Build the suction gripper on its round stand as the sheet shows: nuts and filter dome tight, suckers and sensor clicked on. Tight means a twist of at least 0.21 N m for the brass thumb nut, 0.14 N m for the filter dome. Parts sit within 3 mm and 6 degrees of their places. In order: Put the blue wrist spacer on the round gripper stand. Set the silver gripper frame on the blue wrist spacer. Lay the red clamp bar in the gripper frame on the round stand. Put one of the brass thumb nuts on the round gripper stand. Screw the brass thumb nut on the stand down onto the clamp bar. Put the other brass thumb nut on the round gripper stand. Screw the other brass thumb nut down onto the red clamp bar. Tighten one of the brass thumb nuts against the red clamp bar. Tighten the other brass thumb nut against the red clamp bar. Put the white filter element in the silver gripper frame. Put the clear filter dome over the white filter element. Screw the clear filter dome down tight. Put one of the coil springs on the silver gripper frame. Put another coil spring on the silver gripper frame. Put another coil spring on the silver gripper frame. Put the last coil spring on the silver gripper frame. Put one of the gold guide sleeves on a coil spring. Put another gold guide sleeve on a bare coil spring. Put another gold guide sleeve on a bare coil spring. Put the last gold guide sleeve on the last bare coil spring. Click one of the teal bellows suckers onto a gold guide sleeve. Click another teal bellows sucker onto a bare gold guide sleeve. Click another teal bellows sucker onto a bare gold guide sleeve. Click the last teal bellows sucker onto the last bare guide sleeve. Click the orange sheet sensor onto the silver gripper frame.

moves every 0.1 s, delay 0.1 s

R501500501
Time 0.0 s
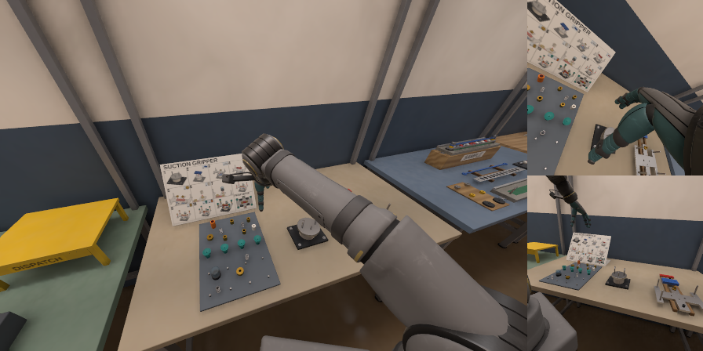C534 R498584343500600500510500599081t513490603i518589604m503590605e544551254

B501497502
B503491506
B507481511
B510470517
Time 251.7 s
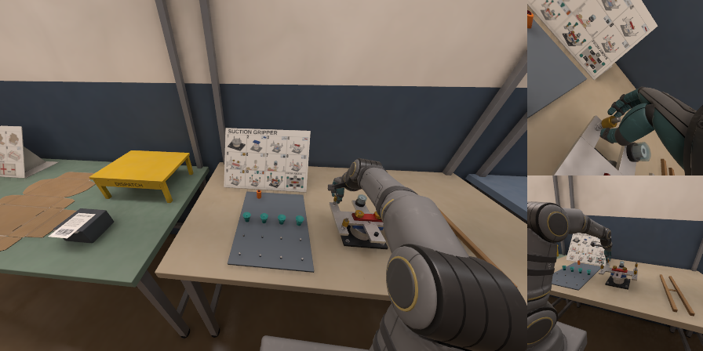C534 R568609378505600501507499600025t512520604i520557605m505558606e550553275

Ri500501500
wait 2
R501489500
R501478500
R501469500
R501468500
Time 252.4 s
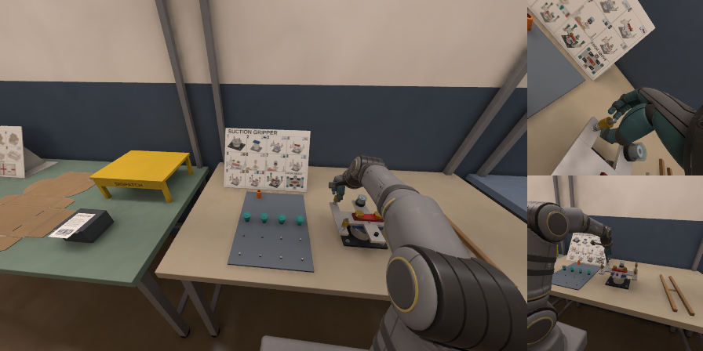C534 R568606378505600501507499600026t512520604i520559605m505559606e550552275

R500476500
hold
hold
hold
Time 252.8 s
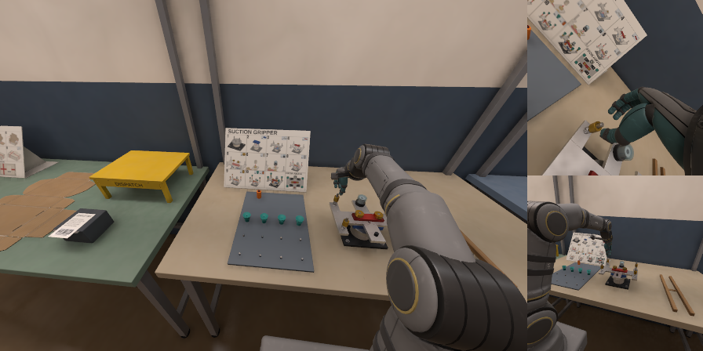C534 R568598378505600501507498600026t512520604i520559605m505559606e550552275

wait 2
Rt501497501i500504502m500497498
Rt500488501i498514502m499486488
Rt500477501i497524501m499478472
Rt500473498i494525497m500483467
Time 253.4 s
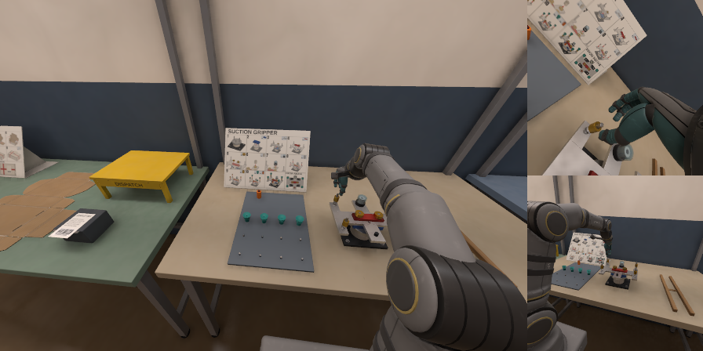C534 R568598378505600501507499600032t512514605i519567607m504550599e550552275

Ri495518496m501492472
Ri496508497m501498482
hold
Rm500499495
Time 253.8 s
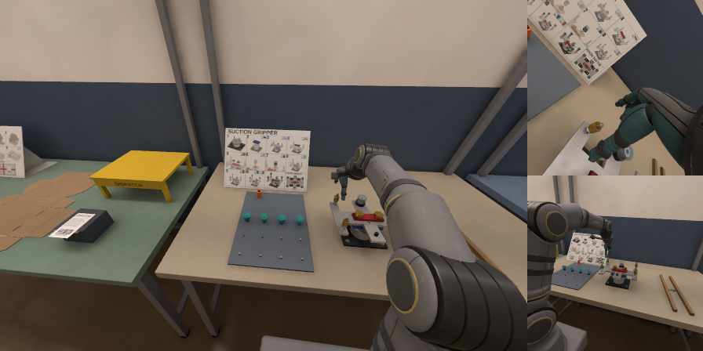C534 R568598378505600501507499600058t513491604i514586605m505537566e550552275

Rt500499500m500500498
hold
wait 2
R488506498t500505501i499494500
R474513495t500511501i499488500
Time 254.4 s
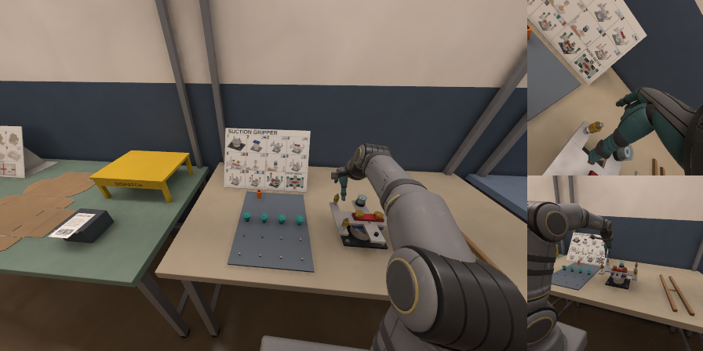C534 R568598378505600501507499600060t512489603i513586605m505537563e550552275

R457521492500500501500t500511501i499488500
R448527490500500502500t500513500i500489500
R443532489500500503500t500512500i500494500
R443536488499500504500t500511500i500494500
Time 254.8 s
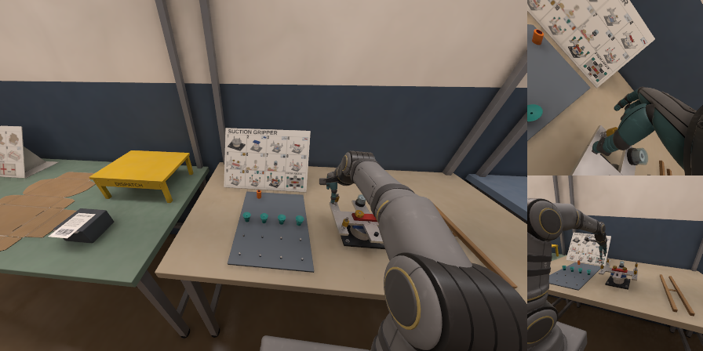C534 R558603376504600501507498600041t513501605i512574605m505537563e547551272

R446541489t500505500i500495500
R453544490499500503500t500503500
R466543493t500499500
R479538496t501505500i501493500m500500499
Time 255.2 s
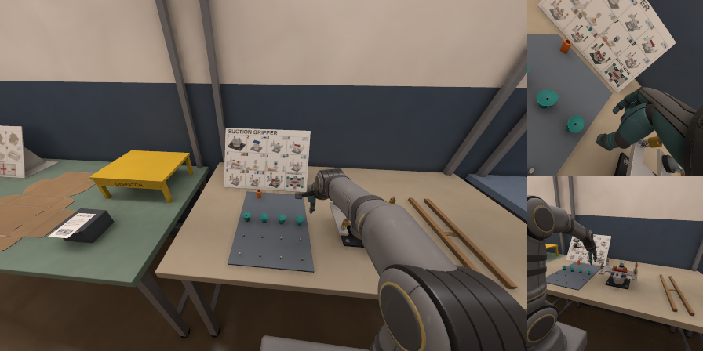C534 R541615372501600501507499600029t513511605i512567605m505537563e544551270

R490526498500499501500t500499500i500499500m500500499
Rt500501500i500501500m501500500
Rm500500501
hold
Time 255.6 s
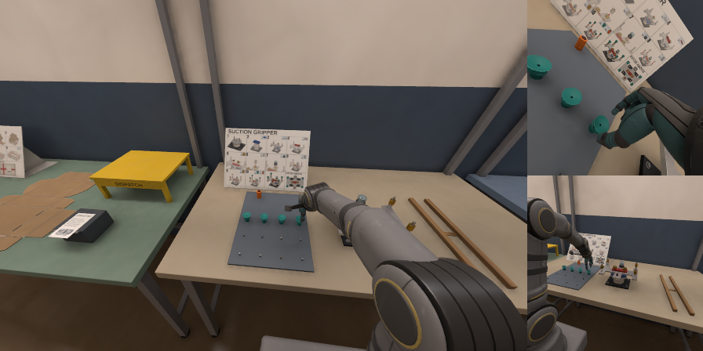C534 R535625371500600500507500600026t513512605i513564605m505537562e544551271

hold
R500506500500501500500
R499513500499501500500
R499519500
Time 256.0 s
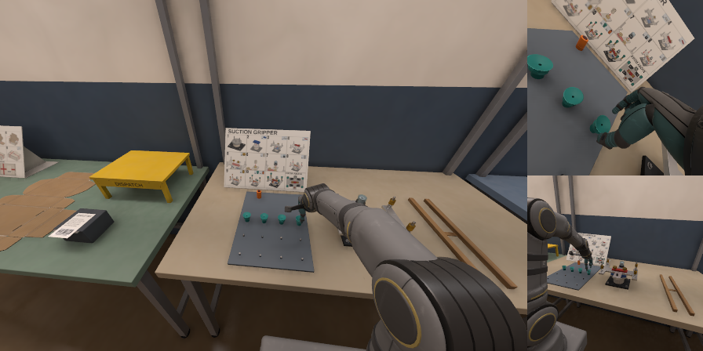C534 R535626371500600501507499600027t513512605i513566605m505537563e544551272

R500522500t500503500i500497500
R500522500t500505500i500495500
R500520500t500505500
R500514500t500502500i500498500
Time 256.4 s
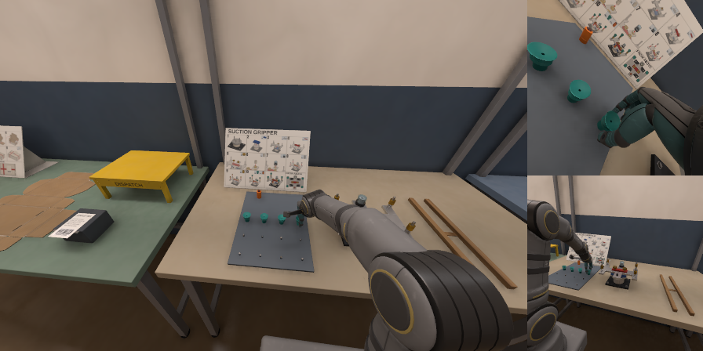C534 R535632371500600500507500600023t513515605i513563605m505537563e544552274

Rt500506499i500495499m500500498
Rt500501500i500499500m500500499
Rt500505499i500495499m500500499
Rt500508499i501492499m500500497
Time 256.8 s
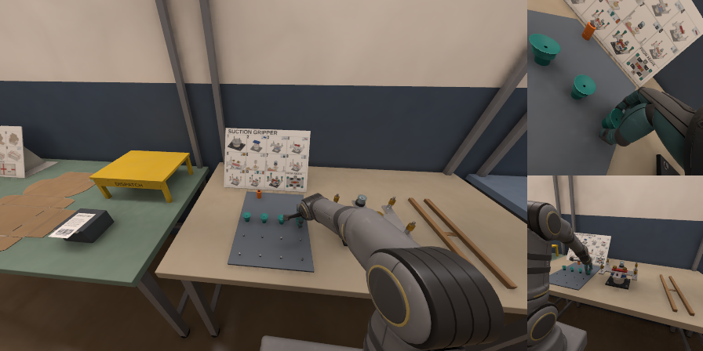C534 R535635371500600500507500600017t513518604i513560605m505536561e545552276

Rt500510498i501490498
Rt500509498i501491498
Rt501507499i501493499m500500497
hold
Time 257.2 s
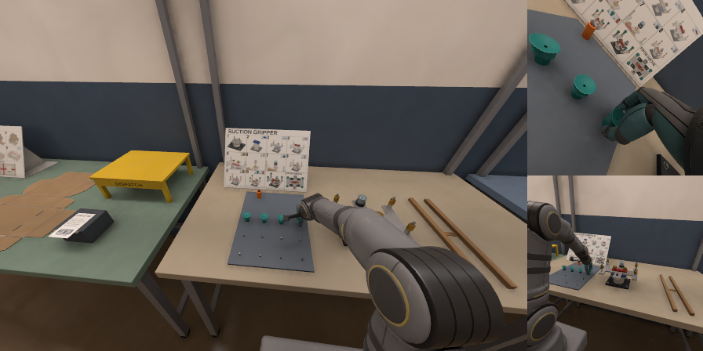C534 R535635371500600500507500600007t513525603i514553604m505537558e545552276

Rt501506499i501494499
Rt500507498i500492498m500500497
Rt500504499i500495499
Rt500501500i500498500
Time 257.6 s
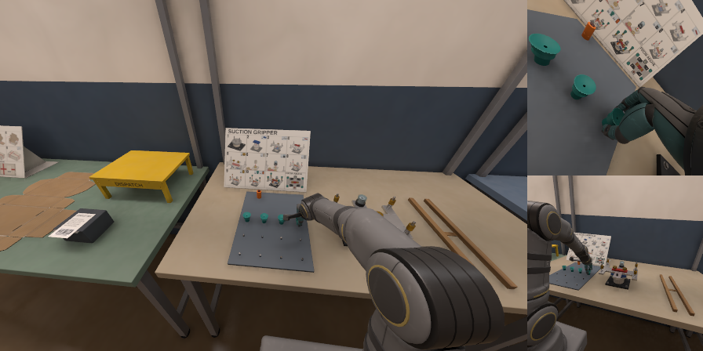C534 R535635371500600500507500600005t513526603i513552604m505537555e545552276

Rm500501500
hold
Rt500502500i500497499m500500502
Rm500500501
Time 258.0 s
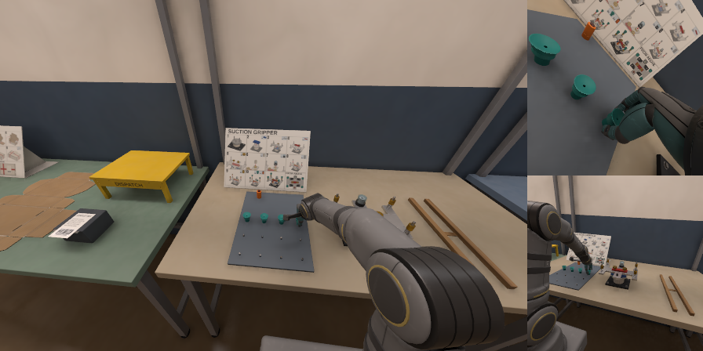C534 R535635371500600500507500600007t513526604i513553605m505537554e545552276

Rt500501500i500499500
Rt500499500i500501500m500500499
Ri500502500
Rt500498500i500502500
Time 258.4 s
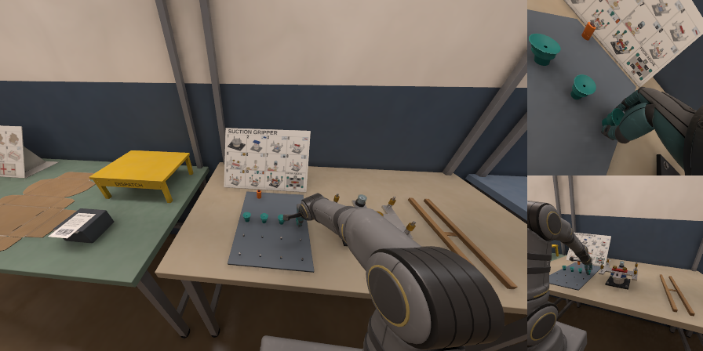C534 R535635371500600500507500600008t513525604i513553605m505537555e545552276

Rt500497500i500503500
Rt500494500i500506500m500500501
Rt500490500i500511500m500500504
Rt500491500
Rt500493500
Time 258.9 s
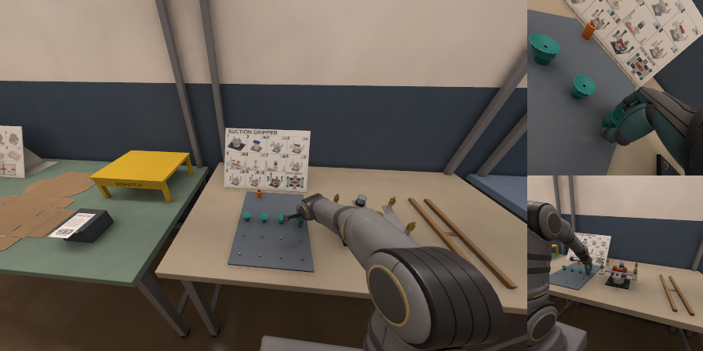C534 R535635371500600500507500600014t513521604i513557605m505537555e545552276

Ri500503500m500500503
Rm500500503
R501499500m500500504
R501491501m500500504
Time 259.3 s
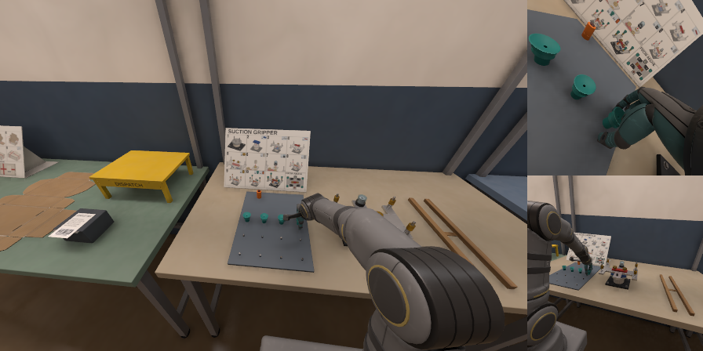C534 R535635371500600500507500600026t513513604i513566605m505537559e545552276

R501481501m500500505
R500472501
R500469500m499500500
R500477500m500500498
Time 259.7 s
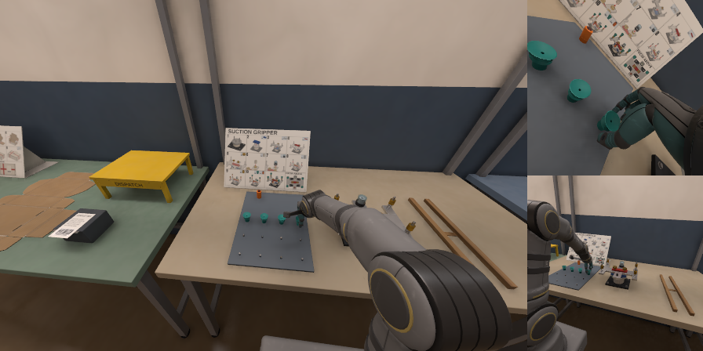C534 R535631371500600500507500600026t513512604i513566605m505537565e544552274

hold
R501496500
hold
hold
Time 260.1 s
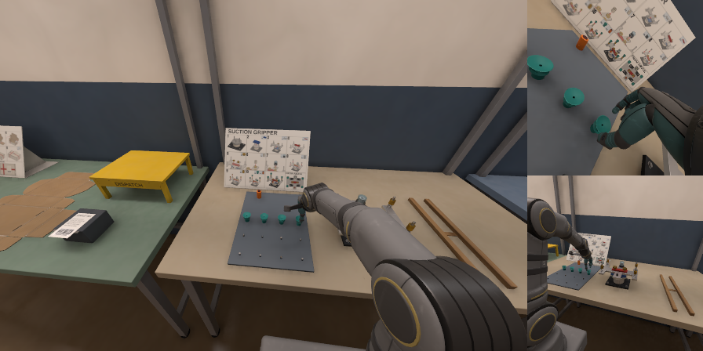C534 R535625371500600500507500600027t513512604i513566605m505537563e544551272

R501510501
R501519501t500503500i500498500
R501528501t500505500i500496500
R500529500
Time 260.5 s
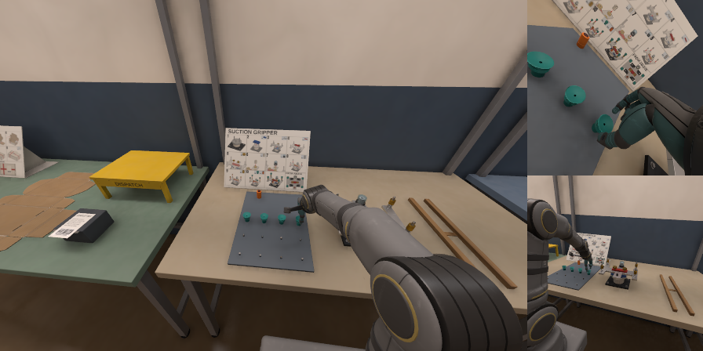C534 R535627371500600500507500600026t513513604i513566605m505537563e544551273

R500521500t500501500i500498500
R500512500501500500500t500503500i500497500m500500499
Rt500501500i500499500m499500500
Rt500502500i500498500m499500500
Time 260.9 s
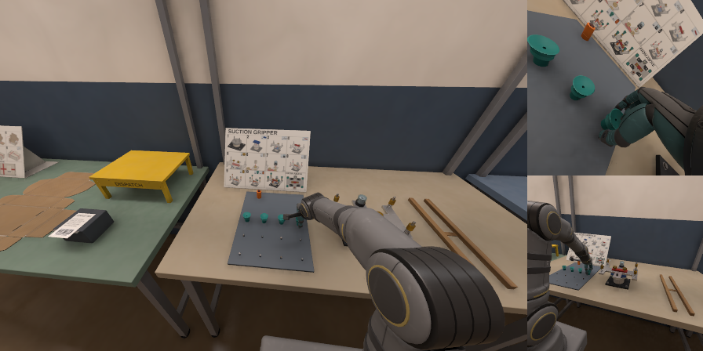C534 R535634371500600500507500600020t513517604i513562605m505537562e545552276

Rt500506499i500495499m500500499
Rt501510498i501491498m501500497
Rt501510498i501491498
R500500500t500508499i500493499m500500497
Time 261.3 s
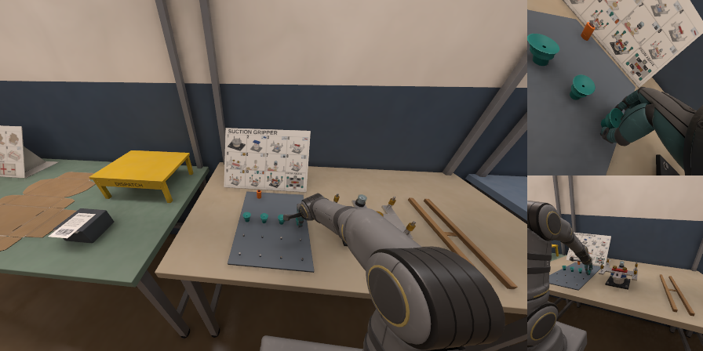C534 R535635371500600500507500600013t513522604i513557604m505537561e545552276

Ri500495499m500500497
Rt500505499i500495499
Rt500506499i500494499m500500497
Ri501494499
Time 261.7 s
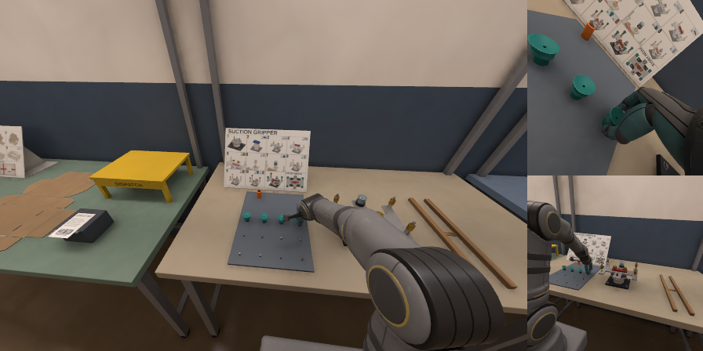C534 R535635371500600500507500600006t513526603i513553604m506537557e544552276

Rt500506499i501494499m500500498
Rt500507499i501493499m500500498
hold
Rt501508498i501493498m500501498
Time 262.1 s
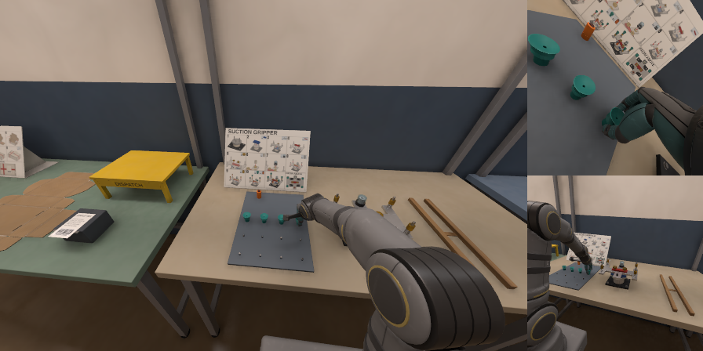C534 R535635371500600500507500600005t513527604i513552604m506537554e544552276

R501498500t501509498i501492498
R502489500
R504477499
R513461497i501491498
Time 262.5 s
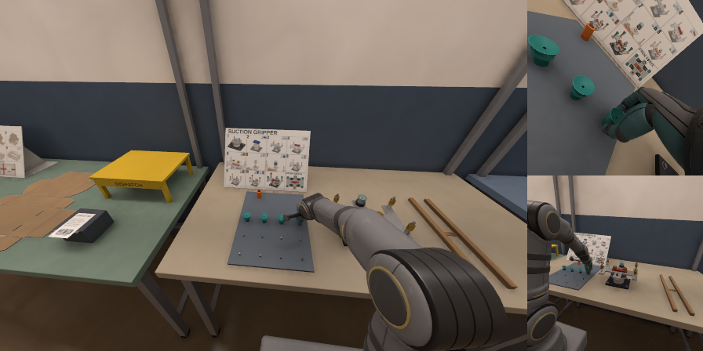C534 R535633371500600500507500600005t513528604i513552605m506538553e544552275

R523450493
R536446489
R547447485t500509497i501490497
R556452482
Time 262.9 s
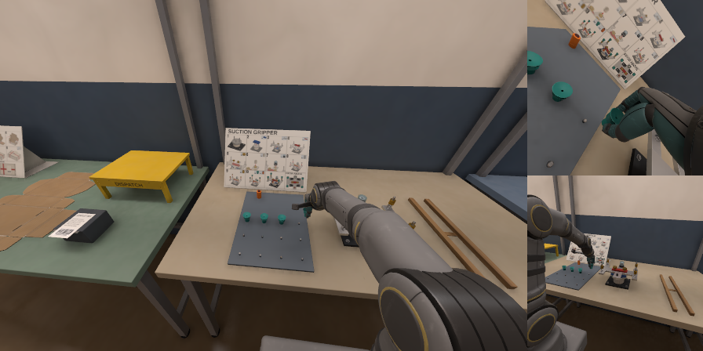C534 R542619369500600501508499600004t513528604i513552605m506538553e544551268

R562457480
R566462478
R568466478
R570470477
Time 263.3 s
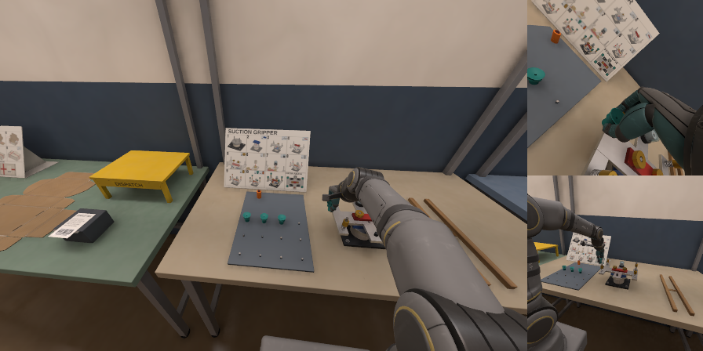C534 R561606363500600501507499600004t513528604i513551605m506538553e543550262

R571473477
R572477477
R573479477
R574483476
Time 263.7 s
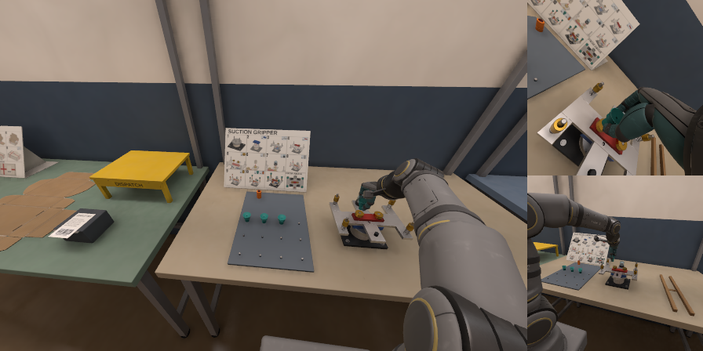C534 R582598356500600501507499600004t513528604i513551605m506538553e545550261

R574486476
R573492476
R568499478
R552509483
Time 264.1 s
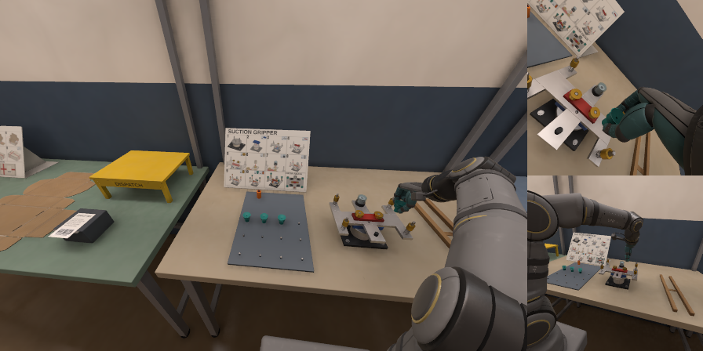C534 R605593349499600500507500600004t513528604i513551605m506538553e551551266

R533517489
R516516495
hold
hold
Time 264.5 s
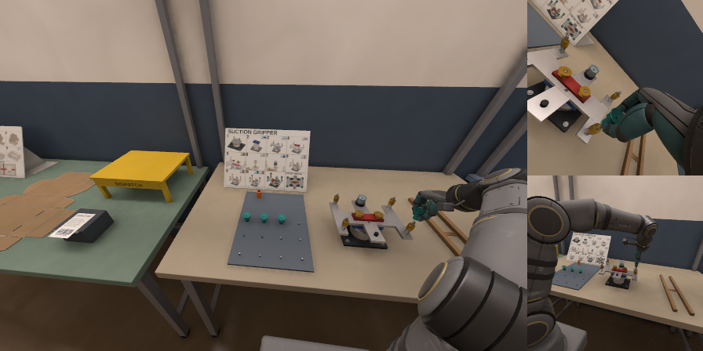C534 R616598346500600500507500600004t513528604i513551605m506538553e556552270

hold
hold
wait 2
R500500500
R500502500502500502500
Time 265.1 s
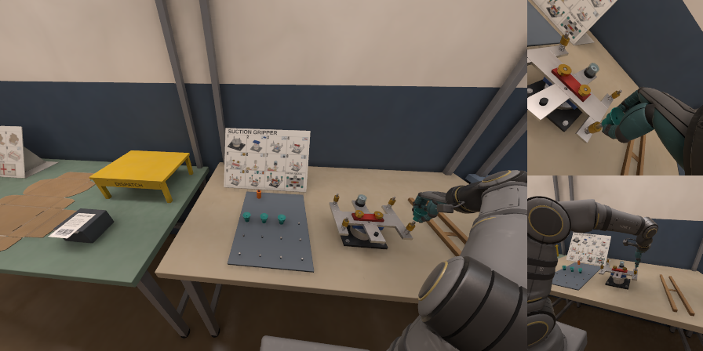C534 R616598346500600500507500600005t513527604i513552605m506538553e556552270

R500505499504500504500
R500507499505500505500
R500508499
R500508500
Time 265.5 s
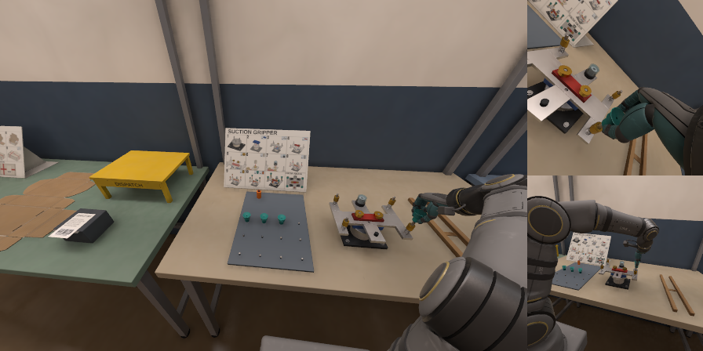C534 R616599345497600503507497600006t513527604i513552605m506538553e557552270

R500508500
R500507500
R500507500
hold
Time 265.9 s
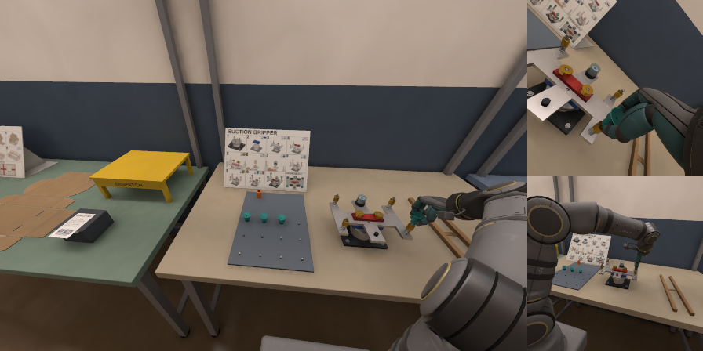C534 R616602345495600505507495600006t513526604i513552605m506538553e557552270

hold
hold
hold
Rt500513496i502487495
R501502501t502522492i504478490m500500501
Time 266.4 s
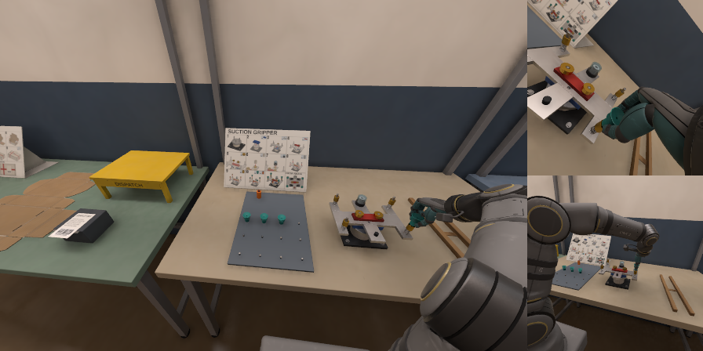C534 R616603345495600505507495600006t513526604i513552605m506538553e557552270

R501504501t503530487i506471485
R501506501t504530486
R500507500i505472485
R500508500m500500499
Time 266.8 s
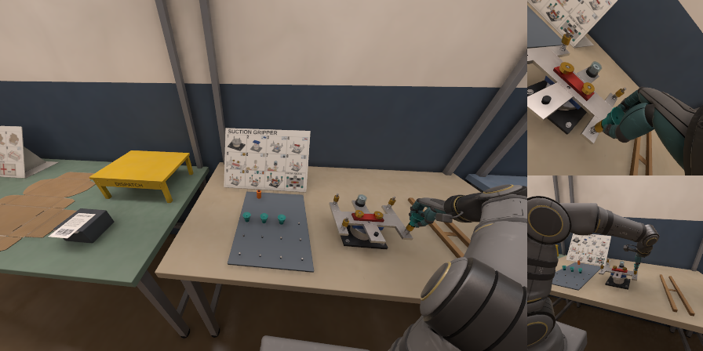C534 R616603345495600505507495600004t512528604i514551605m506538553e557552270

R500510500
R500511500
R500513500
R501500501500500500500
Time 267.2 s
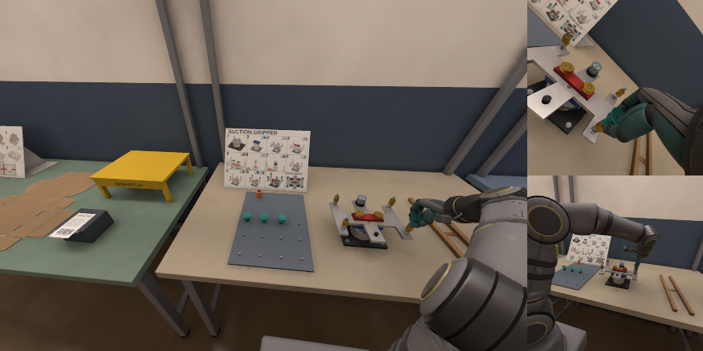C533 R616604345496600506507494600004t512528604i513551604m506538553e557552270

R501500501499500501500
hold
hold
hold
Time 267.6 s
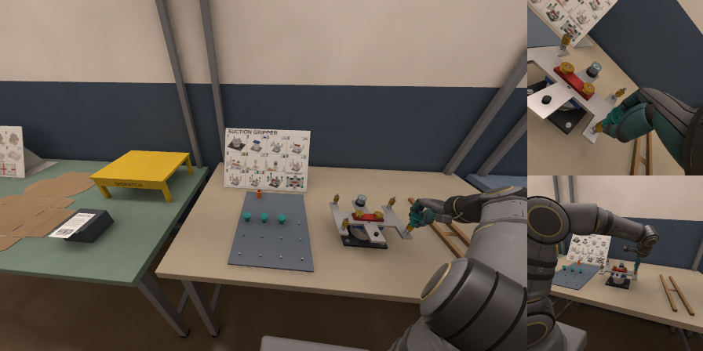C534 R616604345495600506507495600004t512527604i513551604m506538553e557552270

hold
R501499501499500500500
R500498501
hold
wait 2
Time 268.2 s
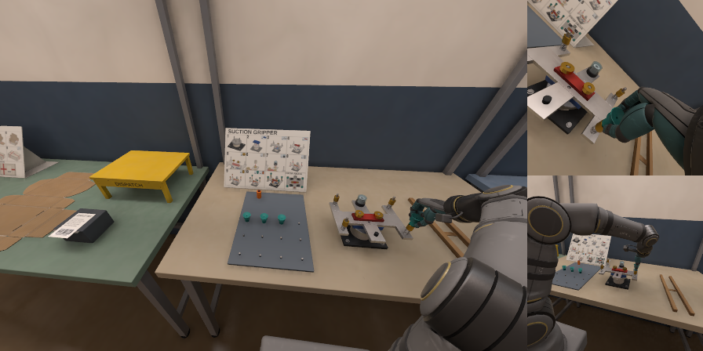C534 R616604345495600505507495600004t512527604i513551604m506538553e557552270

Rt502516494i502485494
R501499500t500501500i500499500
Rt500499500i500501500
R501499500t500499500i500502500
Rt500499500i500502500
Rt500498500i500502500
Rt500491500i500509500m500499504
Rt501487499i500513500m500499505
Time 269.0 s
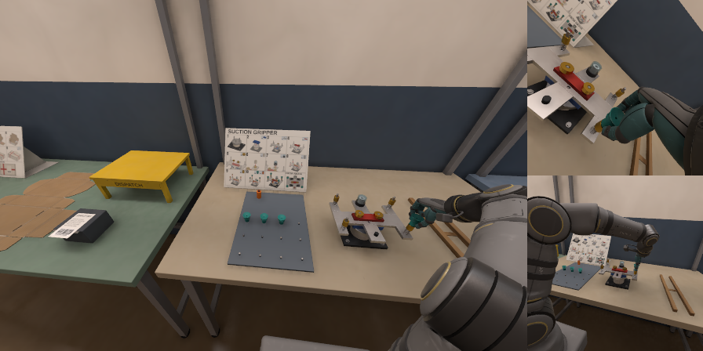C534 R616603345495600505507496600010t512524604i513554605m506538552e557552270

Rt501490500i500510500m500501506
Rt501495500i500505500m500500505
Rm500500505
R500498500
